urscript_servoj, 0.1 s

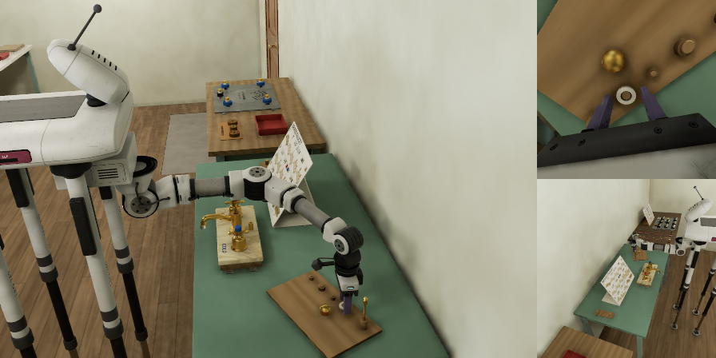R joints -7 91 98 67 87 82 -55, 814 -278 36, 1 0 -100, 9 100 0, 49. Torso joints 673. Base. Camera 465 -1314 1027, 11 88 -47, 99 -14 -3
servoj([-0.1308, 1.5841, 1.7148, 1.1779, 1.5108, 1.4389, -0.9526])
rq_move(142)
set_torso([0.673])
set_base([0.000, 0.000, 0.0000])

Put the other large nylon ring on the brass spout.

rq_move(199)
set_base([0.000, 0.000, 0.0001])
